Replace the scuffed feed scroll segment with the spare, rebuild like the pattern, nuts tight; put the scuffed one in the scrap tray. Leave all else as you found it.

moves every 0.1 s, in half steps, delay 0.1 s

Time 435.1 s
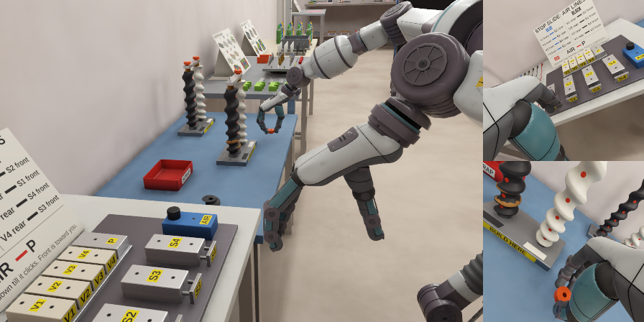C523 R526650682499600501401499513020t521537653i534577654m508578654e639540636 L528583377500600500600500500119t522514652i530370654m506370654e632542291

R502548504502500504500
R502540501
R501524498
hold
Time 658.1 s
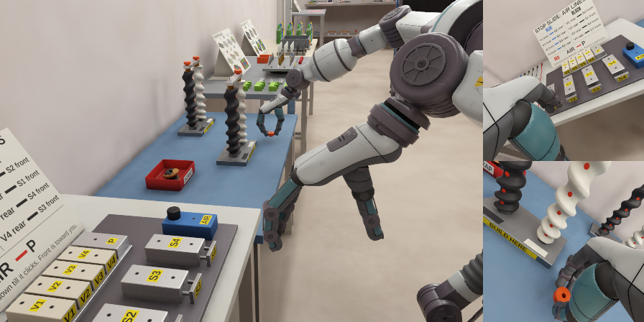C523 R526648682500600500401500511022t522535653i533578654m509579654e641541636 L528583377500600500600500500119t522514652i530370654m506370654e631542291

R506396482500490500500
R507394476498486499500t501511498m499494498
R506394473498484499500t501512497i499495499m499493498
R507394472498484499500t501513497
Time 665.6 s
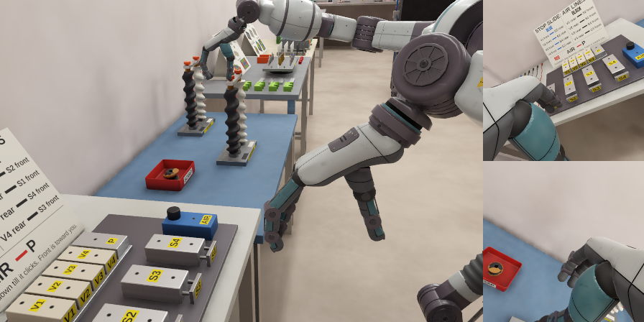C523 R474577631501600500404501528051t524521654i534593654m509593655e609549630 L528583377500600500600500500119t522514652i530370654m506370654e632542291

R516502548t495504499
R537498533t496500500
R550498510t496496500
R546500488t498492501
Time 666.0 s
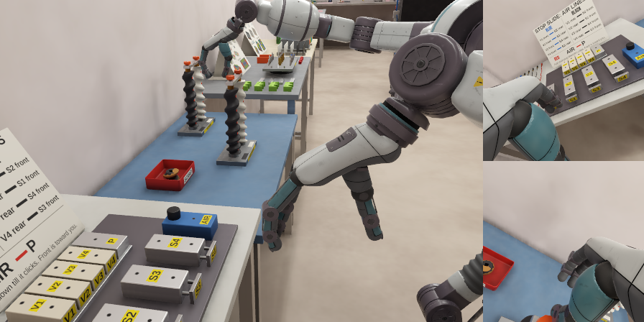C523 R476577639500600500404500528041t522532652i534593654m509593655e612548631 L528583377500600500600500500119t522514652i530370654m506370654e632542291

R533502466t501490501
R512502451t503489502
R485504450t506492501
R464506463t508496501
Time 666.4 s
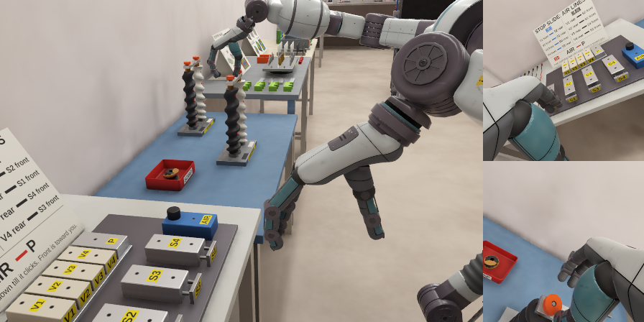C523 R483576633500600501404500528052t516520653i533593654m509593655e618546633 L528583377500600500600500500119t522514652i530370654m506370654e632542291

R452506486t507501501e456512488
R454504512t505505500
R468502535t501507500
R492502546t499507500
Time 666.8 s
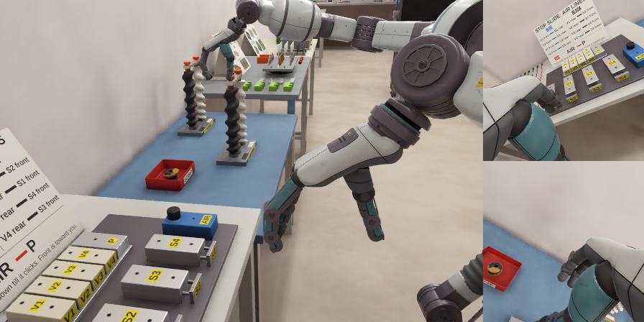C523 R474577631501600500404500528056t525516654i533593654m509593655e611548631 L528583377500600500600500500119t522514652i530370654m506370654e632542291

R517500547t495505500
R537500535t492501500
R550502513t492497500
R549504487t493491500
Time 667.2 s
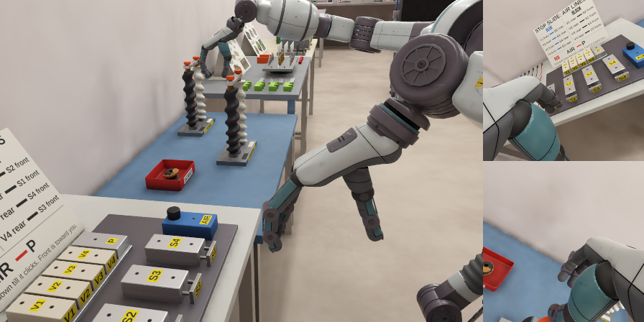C523 R477577639500600500404500529039t524534652i533593654m509593655e615547632 L528583377500600500600500500119t522514652i530370654m506370654e632542291

R535500463t497486501
R513500450t501487501
R485502450t505491501
R465504464t507496501
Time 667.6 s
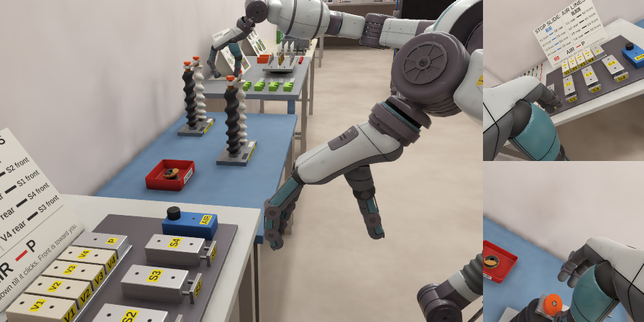C523 R483577633500600501404500528054t515519653i533593654m509593655e618546633 L529583377500600500600500500119t522514652i530370654m506370654e632542291

R453504489t505501500
R455502513t504505500
R469502533t501508500
R490502545t498510500
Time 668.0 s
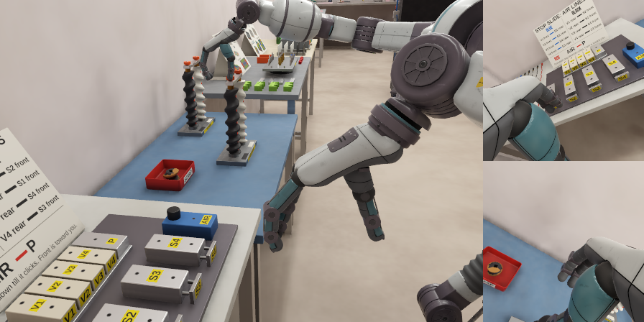C523 R474577631500600500404500528058t526515654i533593654m509593655e609550630 L528583377500600500600500500119t522514652i530370654m506370654e632542291

R516502548t494508499
R536502537t490503499
R549502515t491498500
R549502487t493492501
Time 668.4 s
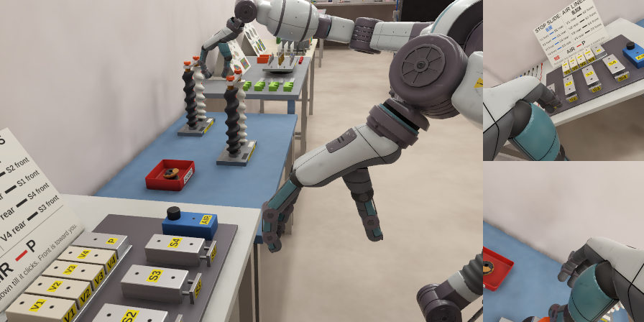C523 R475577639500600500404500529041t525532652i533593654m509593655e612549631 L528583377500600500600500500119t522514652i530370654m506370654e632542291

R535500463t498489502
R513502450t501489502e516486505
R484502452t505492501e486502496
R464502466t507497501e466510492
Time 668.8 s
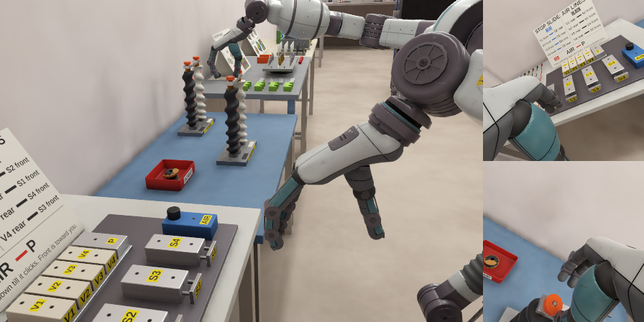C523 R483577635500600501404500528051t514522653i533593654m509593655e620546633 L528583377500600500600500500119t522514652i530370654m506370654e631542291

R452506486t508502500e454518487
R455506511t506506500
R469506533t503509500
R489504547t499510499
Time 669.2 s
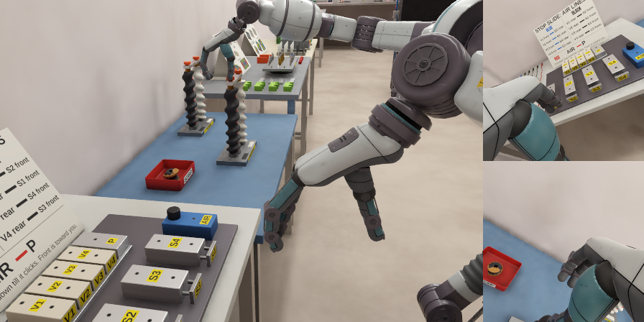C523 R474577631501600500404501528056t525516654i533593654m509593655e609549630 L528583377500600500600500500119t522514652i530370654m506370654e632542291

R516502548t495508499
R537502535t492503499
R550502513t493497500
R549500487t495492501
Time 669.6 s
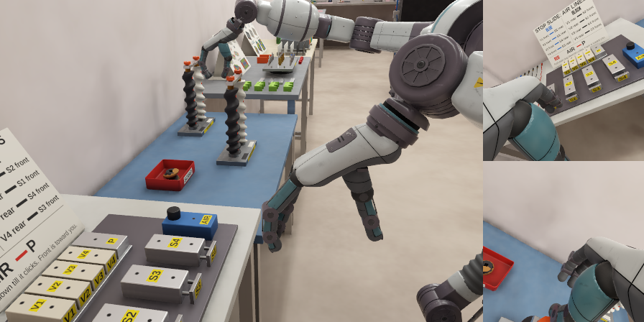C523 R475578639500600500404500529041t524532652i533593654m509593655e612548631 L528583377500600500600500500119t522514652i530370654m506370654e632542291

R535498463t498488502
R513500450t501488502
R485502450t504492502
R463506465t506496501
